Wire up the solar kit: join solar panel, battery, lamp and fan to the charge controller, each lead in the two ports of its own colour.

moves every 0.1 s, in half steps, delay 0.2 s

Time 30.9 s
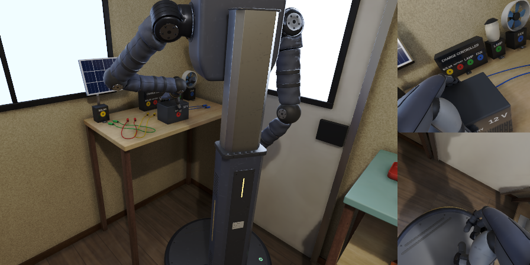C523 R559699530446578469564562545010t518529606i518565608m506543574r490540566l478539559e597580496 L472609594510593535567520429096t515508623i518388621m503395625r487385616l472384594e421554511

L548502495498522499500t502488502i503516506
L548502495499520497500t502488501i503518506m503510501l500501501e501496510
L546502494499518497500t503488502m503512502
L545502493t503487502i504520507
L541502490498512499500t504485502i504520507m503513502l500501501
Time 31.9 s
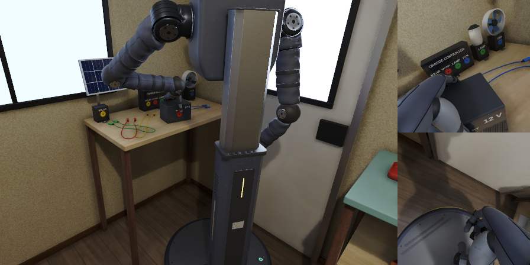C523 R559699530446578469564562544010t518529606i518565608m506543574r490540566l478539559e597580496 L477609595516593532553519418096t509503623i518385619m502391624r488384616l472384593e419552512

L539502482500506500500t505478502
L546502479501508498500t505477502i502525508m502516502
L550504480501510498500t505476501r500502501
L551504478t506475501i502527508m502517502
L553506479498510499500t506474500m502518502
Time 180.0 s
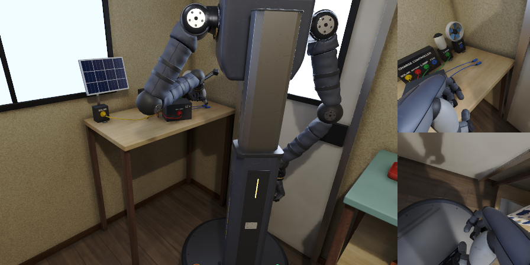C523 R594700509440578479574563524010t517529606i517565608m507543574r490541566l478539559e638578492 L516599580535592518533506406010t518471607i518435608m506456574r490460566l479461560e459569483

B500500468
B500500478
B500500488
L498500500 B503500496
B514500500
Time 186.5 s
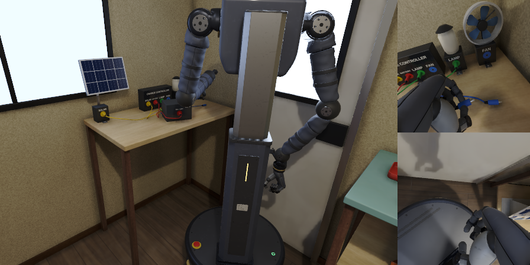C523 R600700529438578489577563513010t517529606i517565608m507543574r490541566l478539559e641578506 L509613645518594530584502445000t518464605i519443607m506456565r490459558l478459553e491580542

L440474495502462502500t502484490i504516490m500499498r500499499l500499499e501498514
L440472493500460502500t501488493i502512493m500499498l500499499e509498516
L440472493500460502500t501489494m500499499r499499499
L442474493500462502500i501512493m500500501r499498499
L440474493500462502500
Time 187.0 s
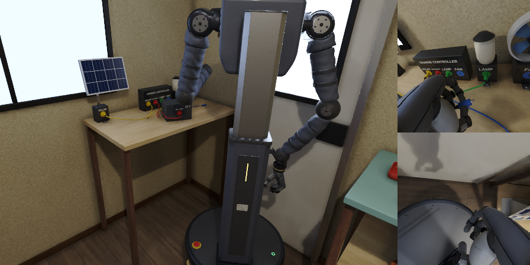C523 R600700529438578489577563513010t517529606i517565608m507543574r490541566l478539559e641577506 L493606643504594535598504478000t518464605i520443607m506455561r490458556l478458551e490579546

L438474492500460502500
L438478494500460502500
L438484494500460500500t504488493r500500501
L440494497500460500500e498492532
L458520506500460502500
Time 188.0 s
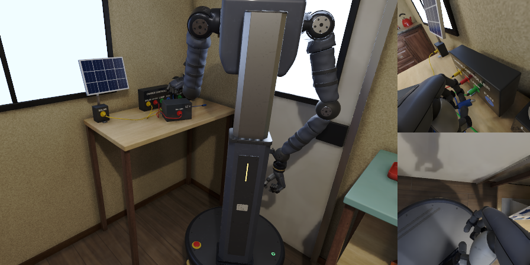C523 R600700529438578489576563513010t517529606i517565608m507543574r490541566l478539559e641578506 L468607644478594528586505551000t518465606i520444607m506455562r490457556l478458550e497576563

L501514504t502486493i502512494
Lt502488493i502511494
L500500498500500500500i500512493
hold
L502500500
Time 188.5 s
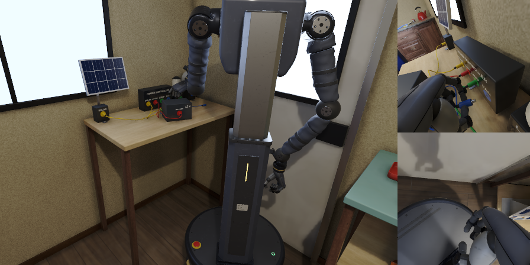C523 R600700529438578489577563513010t517529606i517565608m507543574r490541566l478539559e641578506 L469612646474593525579506561001t519465606i523444608m506455562r490457556l478458550e502574569

hold
hold
L496508501499496496500
L493516503496490491500
L489524506492486486500
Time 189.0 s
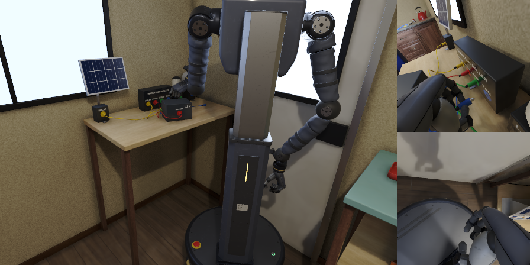C523 R600700529438578489576563513010t517529606i517565608m507543574r490541566l478539559e641578506 L469612646474593525579506561001t520465605i519444608m506455562r490457556l478458550e502574569

L486528508492486486500
L484526509492486486500
L486518510494488489500t500488494i502511493
L486508512497492493500t501487493i503512492
L486504512t500488494i502511493
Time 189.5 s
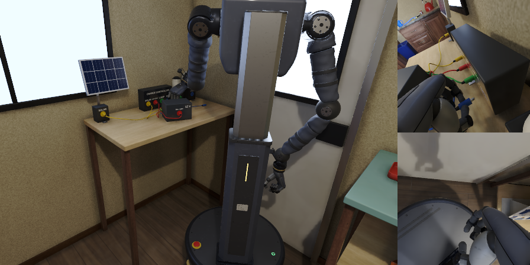C523 R600700529438578489576563513010t517529606i517565608m507543574r490541566l478539559e641578506 L466619647483597516571501570001t520465605i519444608m506455562r490457556l478458550e502569577

L488500512
L492500509
L495498507
L495500505
L493500505
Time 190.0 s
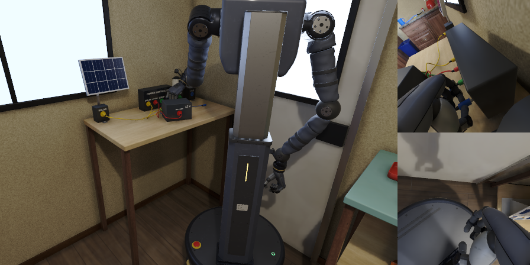C523 R600700529438578489576563513010t517529606i517565608m507543574r490541566l478539559e641578506 L464620650484598515570500572000t519465605i519443607m506455562r490457556l478458550e501566582

L493500507
L495500507
L495498507t502487493i503513492
Lt502484491i503515490
Lt502482489i504518488
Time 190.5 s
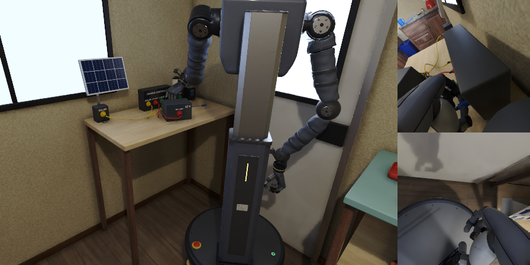C523 R600700529438578489576563513010t517529606i517565608m507543574r490541566l478539559e641578506 L462620651484598515570500572000t519465605i519443607m506455562r490457556l478458550e500564584

Lt503479487i505520486
Lt503477485i505522483
L495500505t504475483i506524481
L493500507500492498500
L490500510500484498500
L485498513500480500500
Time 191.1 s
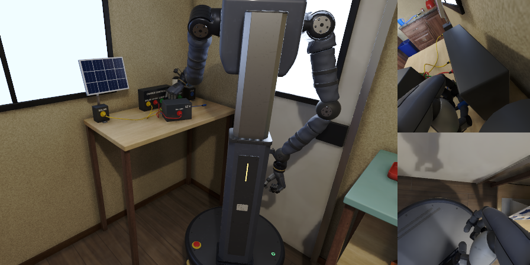C523 R600700529438578489576563513010t517529606i517565608m507543574r490541566l478539559e641578506 L462620651484598515570500572000t519464605i519443607m506455562r490457556l478458550e500564584

L483498515500480502500
L480498519502478500500
L480498519502480500500
L483498517502486500500
hold
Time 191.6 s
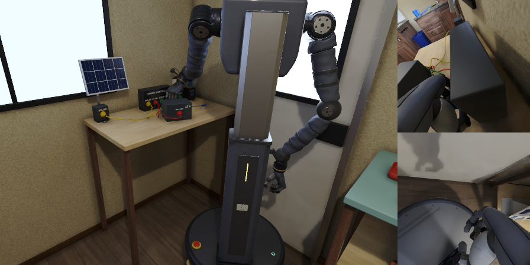C523 R600700529438577489576563513010t517529606i517565608m507543574r490541566l478539559e641578506 L461620653482598511555500583000t516463605i518443607m506455562r490457556l478458550e499557592

hold
Lt506476483
L485498513500502500500
L490498508500512500500
L498498500500522500500
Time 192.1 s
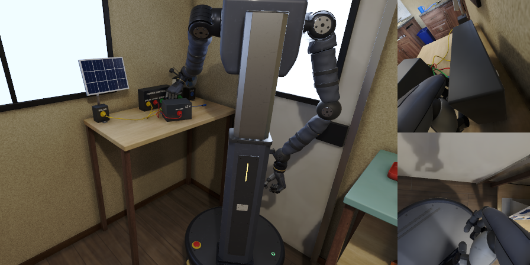C523 R600700529438577489576563513010t517529606i517565608m507543574r490541566l478539559e641578506 L461620653482598511552500586000t514463605i518443608m506455562r490457556l478458550e498554595

L505498495500524500500
L510500492500522500500
L509500494500514500500t506477484i506523482
Lt505477483
Lt505476482i506524481
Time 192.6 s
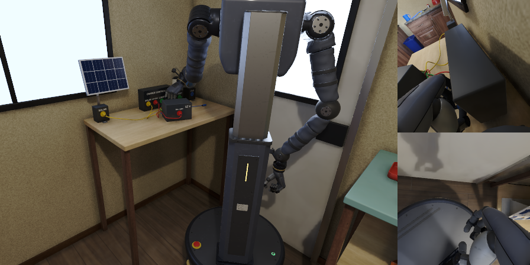C523 R600700529438578488577563513010t517529606i517565608m507543574r490541566l478539559e641578506 L461620652483598514564500577000t516463605i519443608m506455562r490457556l478458550e500562587

hold
Lt503481487i505519486
L504500499t500493496i501508496
L500500500t500501500i500499500
Lt500502500i500498500
Lt500503500i500498499
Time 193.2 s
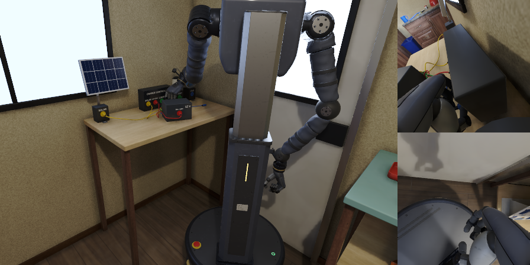C523 R600700529438578489577563513010t517529606i517565608m507543574r490541566l478539559e641578506 L461620652484598514566500575000t517464605i518443608m506455562r490457556l478458550e500562586

Lt500505501i500497499
L502498498t500507502i499494500m500501505r500502503l500500503
L505482495500502500500t500504500m500502507r500501503l500501504
L510466492500506500500t500501500m500501509r500502506l501503506
L512462490502516500500m500500506r500501503l501502503
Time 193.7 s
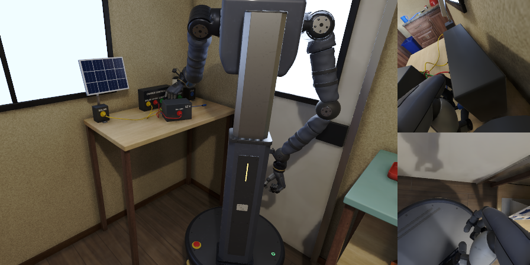C523 R600700529438578489577563513010t517529606i517565608m507543574r490541566l478539559e641578506 L461620652484598514566500575007t517469606i518439607m506455563r490457556l478458550e500562586

L514466490502526500500m500500504l501502504
L518470491502532500500i500501500m500500502r500500502e492530454
L525472495504536501500e490528455
L531480496504536499500r500500502l500500502
L537488499502536498500m500500501r500500502
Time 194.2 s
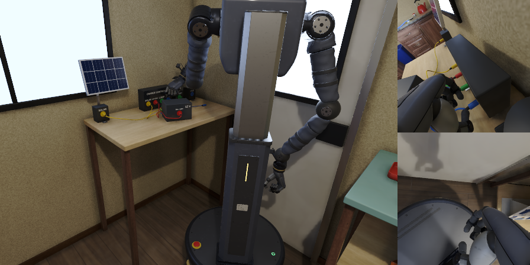C523 R600700529438578489576563513010t517529606i517565608m507543574r490541566l478539559e641578506 L464612650486597518576499565010t517471607i517434608m506457573r490459562l478461557e500569577

L540496502502536500500r500500502
L542502504504536501500l501500500
L540506505504538501500r500501501
L537506507502538500500
L537508507502536498500
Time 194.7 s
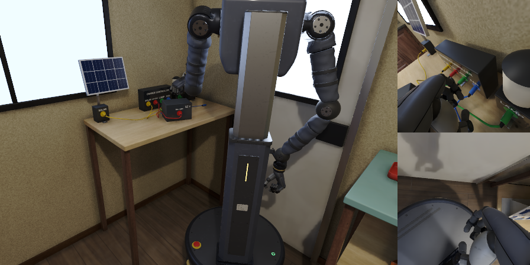C523 R600700529438578489576563513010t517529606i517565608m507543574r490541566l478539559e641578506 L474608650493597524593497536010t517471607i517435608m506457574r490459565l478461560e499574567

L537510507504536499500e475508473
L537512507504536499500e460504476
L536514505502536500500e465502479
L535514507502536500500
L537514507504538499500
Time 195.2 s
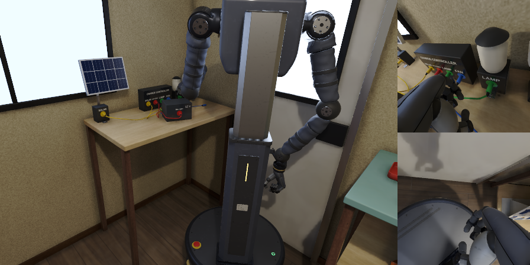C523 R600700529438578489576563513010t517529606i517565608m507543574r490541566l478539559e641578506 L484610652502596527600497503010t517471607i517435608m506457574r490460566l479461559e494577560

L539512509504538499500
L537512507504536499500e494504480
L535510509504536501500e493504482
L537512507504536501500
L537512507502536498500
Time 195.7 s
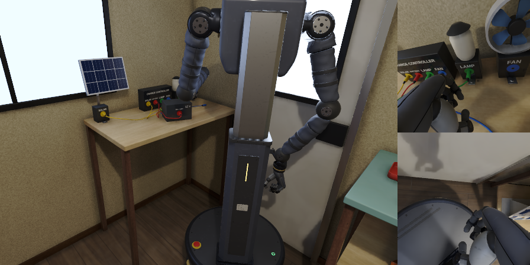C523 R600700529438578489576563513010t517529606i517565608m507543574r490541566l478539559e641578506 L496614654513595528594497466010t517471607i517435608m506457574r490460566l479461559e490577555

L537510507502536498500
L537508507504538501500
L537508507504538501500
L535506507502534498500
L534504504502530498500
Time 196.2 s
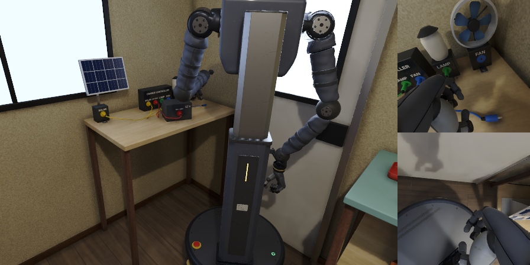C523 R600700529438578489576563513010t517529606i517565608m507543574r490541566l478539559e641578506 L506617656521595524577499437010t517471607i517435608m506457574r490460566l479461559e486577553

L528502503502524498500
L522502502502518500500
L510500502502510500500
hold
hold
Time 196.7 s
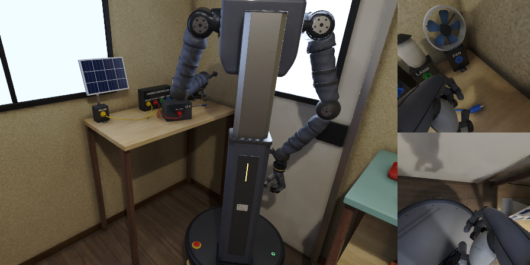C523 R600700529438578489576563513010t517529606i517565608m507543574r490541566l478539559e641578506 L514618657527594520559500419010t517471607i517435608m506457574r490460566l479461559e483576553

L503514505
L508530510
L512540510e510500512
L510544510e510500512
L505538507500500500500e511500506
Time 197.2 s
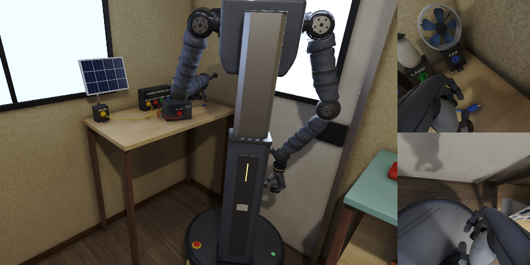C523 R600700529438578489576563513010t517529606i517565608m507543574r490541566l478539559e641578506 L515621658528594520558500418010t517471607i517435608m506457574r490460566l479461559e484576554

L502528502e510502502
L500514500
hold
hold
L500504500t501495500i501505500
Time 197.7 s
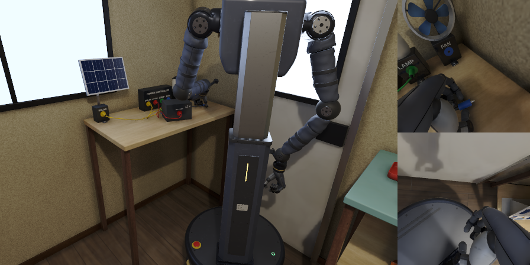C523 R600700529438578489576563513010t517529606i517565608m507543574r490541566l478539559e641578506 L517629660528594520557500418010t517471606i517435608m506457574r490460566l479461559e486576556

L500506500
L500508500t500496500i500505500
Li500505500
L498508500i500505500
L498508500498500500500t500503500i500501500
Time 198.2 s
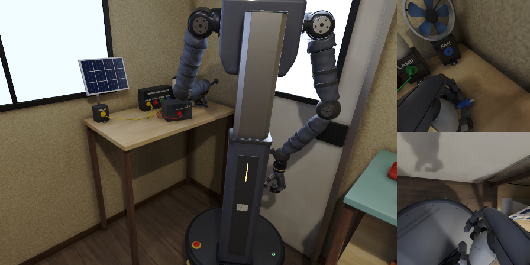C523 R600700529438578489576563513010t517529606i517565608m507543574r490541566l478539559e641578506 L517630660528594520557500418003t518467606i518440608m506457574r490460566l479461559e486576556

Lt501491495i502509494m500499498r500499499l500500499
L500506498t502480489i504517488m500500497r500500497l500500497
L501490496500498498500t503474483i505522483m500500497l501500497
L499472496501492494500t503476485i505521485m500500497r500500497
L495466493500484488500t503476485i505522485m500500497r500500497l501499497
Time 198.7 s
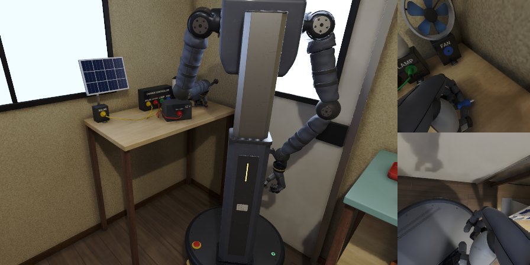C523 R600700529438578489576563513010t517529606i517565608m507543574r490541566l478539559e641578506 L517630660528594519558500418000t518465605i519443606m506457572r490460564l479461558e486576556

L494474487499476482500t502480488i504520488m500500497
L493478482500470478500t502485491i504516490m500500497r500500497l500500498
L494478480502468478500t501489494i502513493m500500497r500499497l500500498
L491478482502468478500i502512493m500500497l500500498
L489480482500468478500m500500497r500499497l500499498e514506478
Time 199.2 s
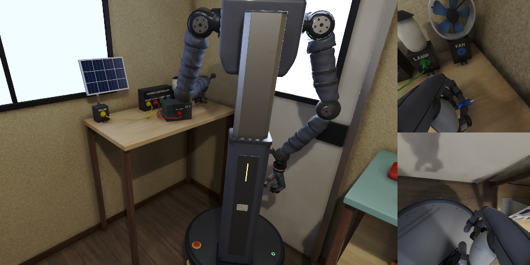C523 R600700529438578489576563513010t517529606i517565608m507543574r490541566l478539559e641578506 L516623657536590525570492429000t518464605i519443607m507457568r490460560l479460554e488578551

L489478492500468478500e497500493
L491478502500470478500e499498504
L495482517500470478500t505488493m500499499r499498499l500499499e509498516
L499490526500468480500e507496526
L501492529500468480500e506496532
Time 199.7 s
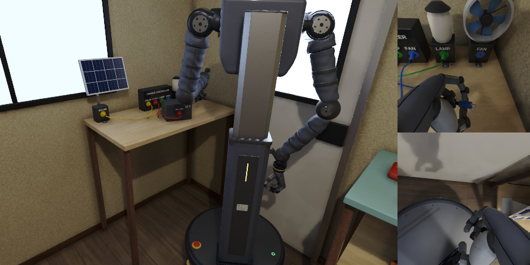C523 R600700529438578489577563513010t517529606i517565608m507543574r490541566l478539559e641578506 L514617655544581538584477452000t515464606i526446607m507456564r490459556l478460552e490579547

L501488529500468480500e502494533
L501488529498468477500e504492533
L499488528498468477500t506487493i495511493e502490535
L499494528500468478500e504490533
L496500530500468480500e500488533
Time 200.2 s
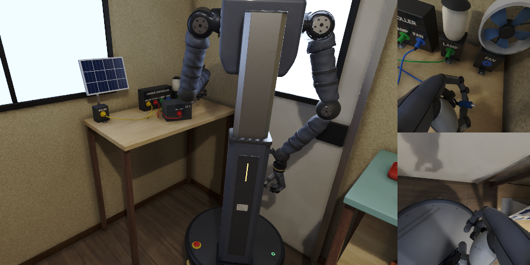C523 R600700529438578489577563513010t517529606i517565608m507543574r490541566l478539559e641578506 L514613664546571553588457480000t516465606i526445607m507456563r490457556l478459551e492578555

L496506530498468479500i501510494e502488533
L494508529498468479500e502488533
L495510528498468477500e511490529
L495512528500468478500e522492524
L497514526498468479500
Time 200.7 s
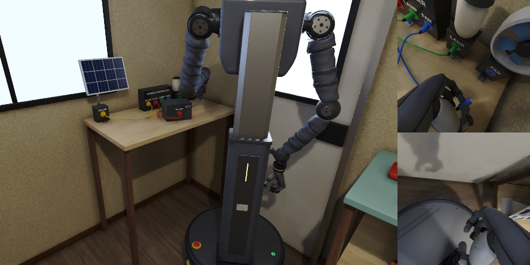C523 R600700529438578489576563513010t517529606i517565608m507543574r490541566l478539559e641578506 L513614672542563565580440507000t521464606i518443608m507456563r490457556l478459551e493575564

L495514528498468479500
L495514526497468481500
L496512524497472481500
L496508520499478486500
L497506514498484489500t501489494
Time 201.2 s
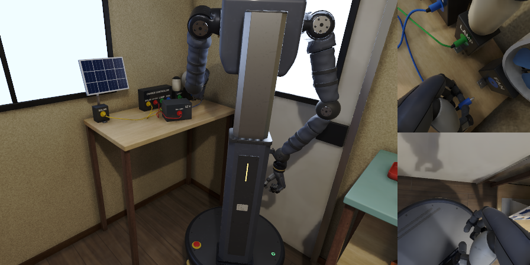C523 R600700529438578489576563513010t517529606i517565608m507543574r490541566l478539559e641578506 L511617680532557575562427529000t521464606i518443608m507456563r490457556l478459551e500573571

L499502508499490494500
L499498504500496498500
hold
hold
L488502512500504498500
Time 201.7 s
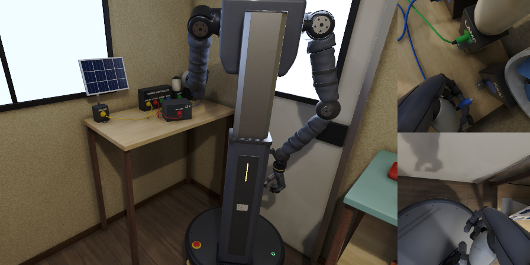C523 R600700529438578489576563513010t517529606i517565608m507543574r490541566l478539559e641578506 L511618682528555578553423535000t521464606i518443608m507456563r490457556l478459551e503571575

L473504523501508494500
L469502527501510492500
L473504523501510494500
L485502513
hold
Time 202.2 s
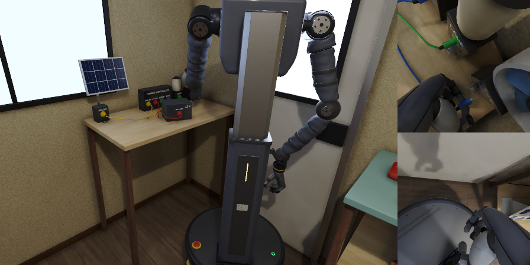C523 R600700529438578489576563513010t517529606i517565608m507543574r490541566l478539559e641578506 L506619687535554577552421532000t521464606i518443608m507456563r490457556l478459551e500569578

Lt499489494i502512493
hold
hold
Lt502488493i495512492
hold
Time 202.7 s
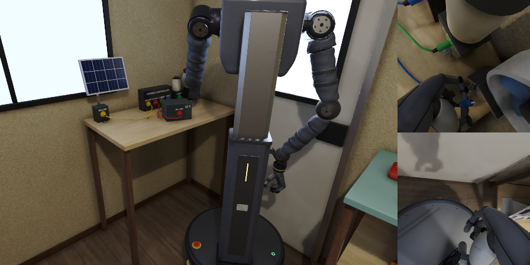C523 R600700529438578489576563513010t517529606i517565608m507543574r490541566l478539559e641578506 L505619688536553576552420531000t519465606i526444608m507456563r490457556l478459551e499567579

hold
hold
Lt503487493i500511493
L500498500500500498500
L500498500497500495500
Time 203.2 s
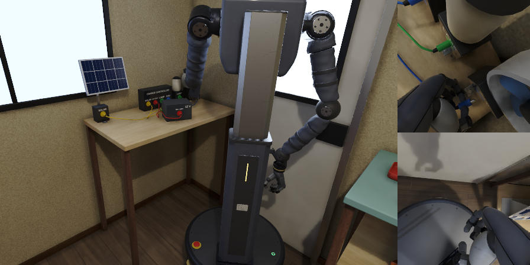C523 R600700529438578489576563513010t517529606i517565608m507543574r490541566l478539559e641578506 L505619688536553576552420531000t519465606i521444607m507456563r490457556l478459551e499567579

L498498502493498493500
L497498504490498488500
L497500504485498485500
L495498503481498480500
L495498503480496478500
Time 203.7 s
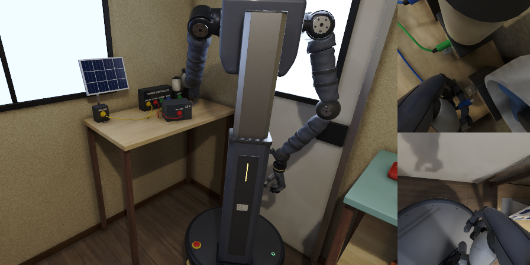C523 R600700529438578489576563513010t517529606i517565608m507543574r490541566l478539559e641578506 L505619688539555574546419536000t519465606i520444607m507456563r490457556l478459551e499566581

L495498503479498480500
L497498504483498484500
L498498502488498490500
L498498502491498492500
L495498505
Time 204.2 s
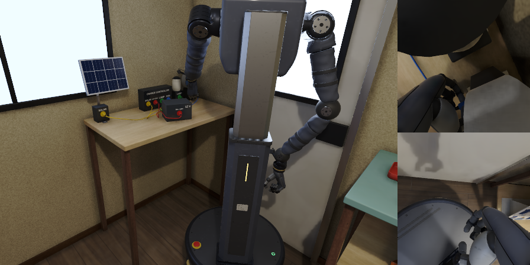C523 R600700529438578489576563513010t517529606i517565608m507543574r490541566l478539559e641578506 L504619689547559565531420550000t519465606i520444607m507456563r490457556l478459551e498558591

L493500507
L493500507
L493500507
L495498507
L493498507t504485492i502513492
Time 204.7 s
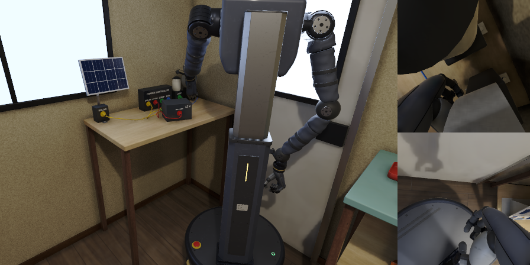C523 R600700529438578489576563513010t517529606i517565608m507543574r490541566l478539559e641578506 L503619690548560564529420553000t519465605i520444607m507456563r490457556l478459551e497554594

L493500507t504482490i503516490
Lt504479487i504518488
Lt505477485i505520486
Lt505475483i506522484
L493502503498500498500t505474482i506523483
